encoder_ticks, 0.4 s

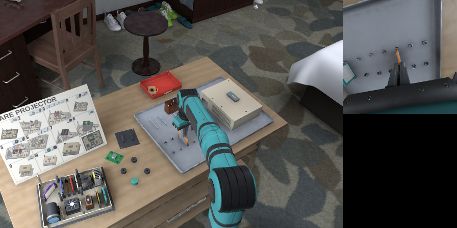R joints 47 -2 113 0 69 -25, 443 -403 58, 0 1 -100, 36 93 0, 3. Camera -11 498 1216, 35 -60 -72, -83 -55 6
2578,2026,3330,2049,2838,1759,3

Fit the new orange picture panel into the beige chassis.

2577,2015,3297,2050,2882,1760,0
